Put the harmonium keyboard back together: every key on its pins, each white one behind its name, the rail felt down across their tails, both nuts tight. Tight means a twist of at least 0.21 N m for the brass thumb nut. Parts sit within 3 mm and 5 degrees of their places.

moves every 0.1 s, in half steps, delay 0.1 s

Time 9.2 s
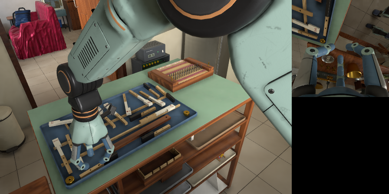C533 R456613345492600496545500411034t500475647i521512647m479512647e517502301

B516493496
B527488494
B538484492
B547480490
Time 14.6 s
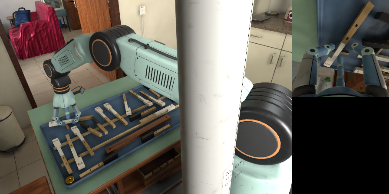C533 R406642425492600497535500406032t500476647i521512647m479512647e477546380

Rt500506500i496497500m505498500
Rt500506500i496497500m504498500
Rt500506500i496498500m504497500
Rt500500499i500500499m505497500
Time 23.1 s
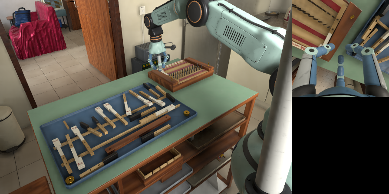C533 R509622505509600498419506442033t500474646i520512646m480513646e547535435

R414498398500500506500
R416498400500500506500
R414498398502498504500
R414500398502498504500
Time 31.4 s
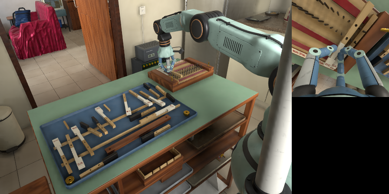C533 R525633519512599498419509442006t500482646i504505645m493505644e554554444

R500498500500500500500
hold
R500500500
Rt500511496i489492493m510494494
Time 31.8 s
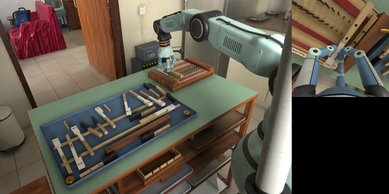C533 R525633519512599498420509441006t500482646i504505645m493505644e554553443

Rt500504499i496497498m503498498
R500498500t500499500i501501500m499500500
R500496500t500497500i503502500m497501500
R500492500t500495499i504502499m496502499
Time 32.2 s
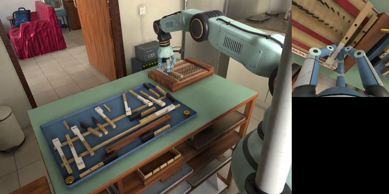C533 R525633519512599498420509441008t500481647i505506646m492506645e554553443

R500480500500502500500t500491499i514506500m489505501
R494464494500504500500t500493500i514506501m489506502
R478456468500516500500t500499500m491505502
R458454437500530500500m495503501
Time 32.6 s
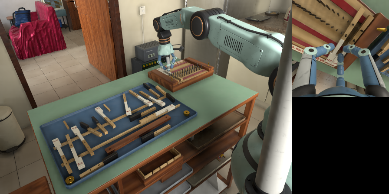C533 R524628519512599498419509442027t500472646i515510645m484510645e554550443

R440466412500540502500t500503500m497501501
R430482399500550502500i501500500
R427494393500558502500
R427498393500564502500
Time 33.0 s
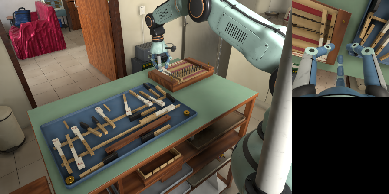C533 R512621502510599496406508468033t500475646i521513646m479512646e548531434

R427500393500568502500
R425500391500572502500
R427500391500576502500
R427500391502580502500
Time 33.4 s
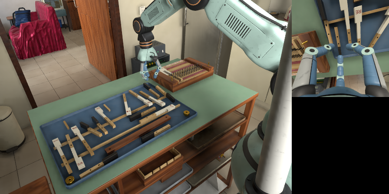C533 R496621478506600493402507517033t500475646i521513646m479512647e542520423

R427498393502582502500
R425498393502584502500
R427500393502582502500
R427500393502584500500
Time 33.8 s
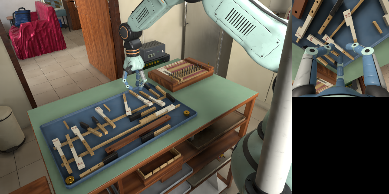C533 R480621455500600494429505571033t500475646i521513646m479512647e536513411

R429500393502584500500
R427500391502584500500
R427500393502582500500
R427500393500580500500
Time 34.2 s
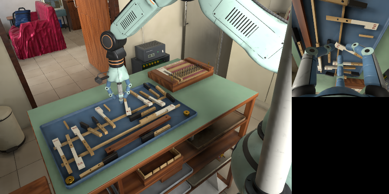C533 R463621432497600497484503599033t500475646i521513646m479512647e529511399

R427500393500576498500
R427500391500574498500
R425500391500570498500
R427502393500564498500
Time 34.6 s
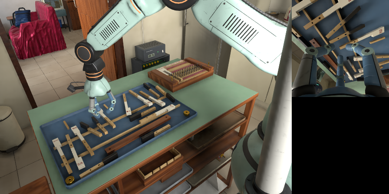C533 R447621408498600499541502591033t500475646i521513646m479512647e520514388

R427514395500560500500
R432528401500552500500
R449546424500542500500
R469558454500530500500
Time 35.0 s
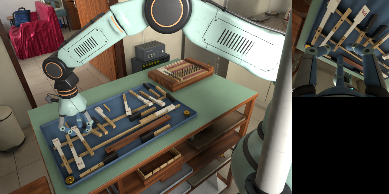C533 R432624386499600500576500565033t500475646i521513646m478512647e510525376

R485554479500518500500
R496538496500510502500
R500518500
R500506500
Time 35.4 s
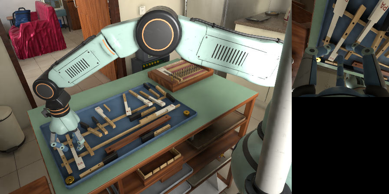C533 R427635380500600501585500552033t500475646i521513646m478512647e506535373

hold
hold
R500508502498498498500
R500516502
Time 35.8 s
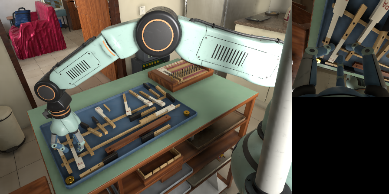C533 R427635380499600501586500552033t500475646i521513646m478512647e506535373

R500524502
R500526500
R500520500
R500512500
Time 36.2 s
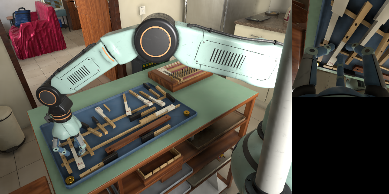C533 R427640380500600500585500552033t500475646i521513646m478512647e505539373

R500508502
hold
R500500500
hold
hold
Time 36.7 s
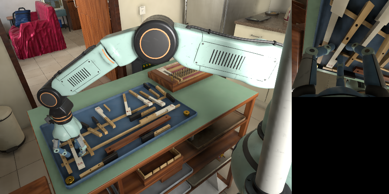C533 R427642380500600500585500552033t500475646i521513646m478512647e504540373

hold
Rt500504500i497498500m504498500
hold
Rt500504500i497498500m505498500
Rt500504500i496498500m505497500
Rt500504500i496498500m504497500
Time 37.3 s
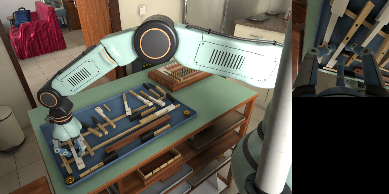C533 R427642380500600500585500552026t500479646i519511646m482511647e504540373

Rt500504500i496498500m505497500
Rt500504500i496498500m505497500
Rt500499500i496497500m501500499
Rt500499500i496497500m499500499
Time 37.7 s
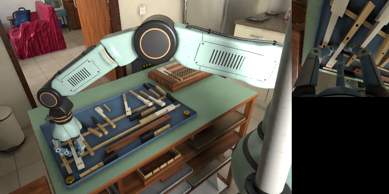C533 R427642380500600500585500552018t500482647i515509647m487508647e504540373

Ri496497500
Ri496497500
Rt500505498i496497497m504497498
Rt500510496i491494494m511493495
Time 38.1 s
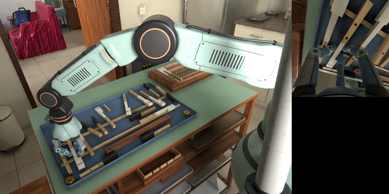C533 R427642380500600500585500552016t500481647i511507647m486508646e504540373

Rt500515493i486491490m517490491
R500492500t500515493i488490491m514491492
R500476500t500515493i489490492m511491493
R504452504500498500500m510491493
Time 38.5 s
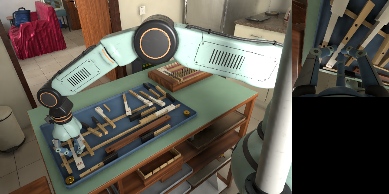C533 R427641380500600500585500552007t500483646i506506644m493506644e504540373

R509430515500496500500
R526424536500486500500
R546430565498470500500
R562450588498458500500
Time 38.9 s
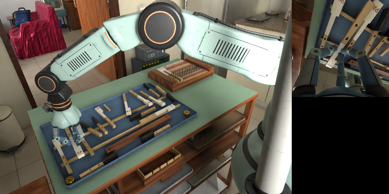C533 R430628383500600500582500557007t500483646i506506644m494506644e508529375

R570474601500450500500
R573490605500444500500
R573498603498440500500
R573500605498434500500i490489492m509490493
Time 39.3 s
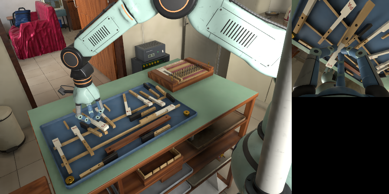C533 R444621404499600499557501582007t500483646i506506644m494506644e518516385

R573500605500430500500
R573500605500428500500
R573500605498426498500
R573500605498422498500
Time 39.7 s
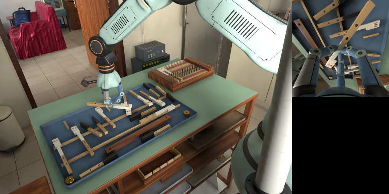C533 R461621426499600498510502599007t500483646i505506644m493506644e527511397

R573500605500420500500
R573500603500420500500
R573500603500420498500
R573500605500418498500
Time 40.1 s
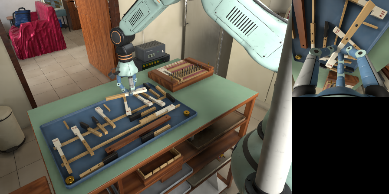C533 R477621449501600497454503588007t500483646i505506644m493506644e534511408

R573500605500418498500i491489493m508489494
R573502605500420498500
R573502603500424498500
R573500603500426498500
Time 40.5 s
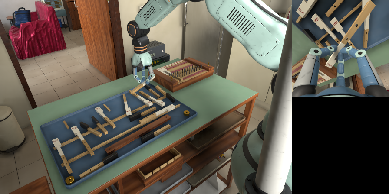C533 R493621472504600497411504546007t500483647i505506644m493506644e541515418

R573500603500428498500
R573500603502432498500
R571500603502436498500i492488493m508489493
R573502605502438498500
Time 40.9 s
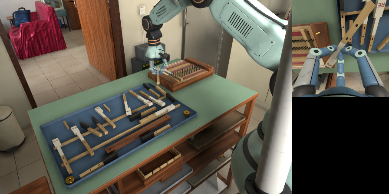C533 R509621494505600499400505495007t500482647i505506644m493505644e549521429

R573504603502444498500
R568508593502454498500
R557514580502464498500
R540520557502474498500
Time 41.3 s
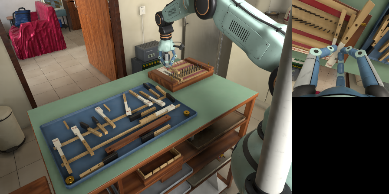C533 R525622516506600502411506455007t500482647i505505644m493505644e556534439

R520526529502484500500
R505522510502492500500
R500510502
hold
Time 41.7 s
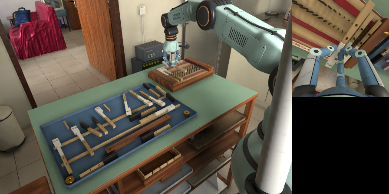C533 R531627524506600503418507443007t500482647i505505644m493505644e559543444

Rt500516492i493488493m507489494
hold
R500502498502500500500
R500508498504500500500
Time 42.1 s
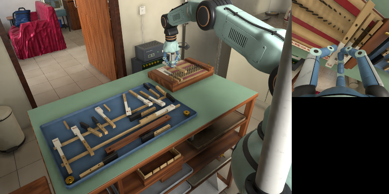C533 R531627524506600504418507443007t500482647i506505644m493505644e559543443

R500512496504502500500
R500516498
R498520502498500498500
R498524502494500496500
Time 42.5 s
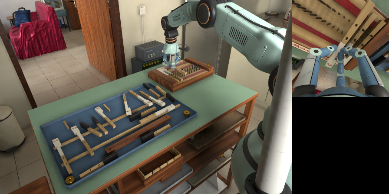C533 R531629523506600506417508444007t500482647i506505644m493505644e559541443

R498520500494498496500
R498510498496496498500m506489494
R498502498500496500500
hold
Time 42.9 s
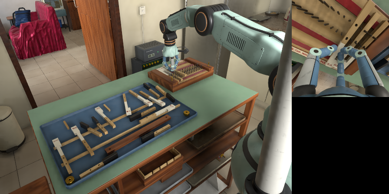C533 R530633523508600503419508443007t500482647i506505644m493505644e558548444

R500500500500498500500
hold
hold
R500498500t500514493i494490495m505491495
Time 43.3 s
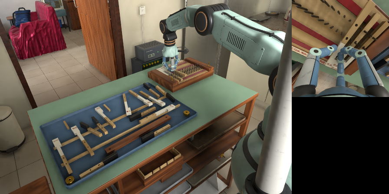C533 R530633523508600503419508441007t500482647i506505644m493505644e558548444

Rt500506497i498496498m502496498
R500496500t500499500i501500500m499500500
R500492500t500497500i502501500m498501500
R500478500t500496500i504502500m496502500
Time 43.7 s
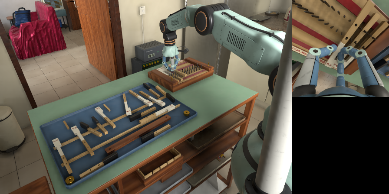C533 R530633523508600503419508441009t500480647i506506645m492506645e558547444

R494464496t500492499i513507501m488507501
R474454472i514507501m487507501
R451454447498500500500t500498500i511505502m490505502
R429466425
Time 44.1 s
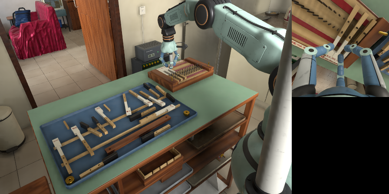C533 R526625519508600503419508441031t500473646i518512645m482511645e557541442

R416484410496500502500
R412494406t500501500
R410496406496500502500i501500500
R408498404
